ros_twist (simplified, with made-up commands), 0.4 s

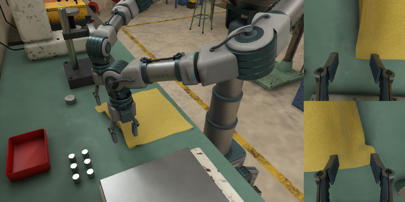R 573 -48 49, 0 0 -100, 100 2 0, 56. L 570 168 50, 0 0 -100, -100 -3 0, 56. Base. Camera 687 670 560, -32 -74 -60, -92 40 -1

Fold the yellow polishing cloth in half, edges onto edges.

right_twist: {linear: {x: -0.077, y: -0.074, z: 0.146}, angular: {x: -0.01, y: -0.01, z: 0.00}}
right_gripper: {position: 0.053}
left_twist: {linear: {x: -0.079, y: 0.048, z: 0.149}, angular: {x: 0.00, y: -0.01, z: 0.00}}
left_gripper: {position: 0.053}
cmd_vel: {linear: {x: 0.000, y: 0.000}, angular: {z: 0.000}}
